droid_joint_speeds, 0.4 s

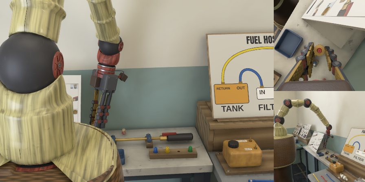R joints 12 33 45 67 13 47 -151, 600 -76 102, -16 20 -97, 78 63 0, 28. Torso joints 413. Camera -774 -201 748, 93 -1 -36, -2 -100 -1

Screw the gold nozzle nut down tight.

[0.12, -0.27, 0.16, 0.34, 0.61, -0.54, 1.30, 1.00, 0.000]
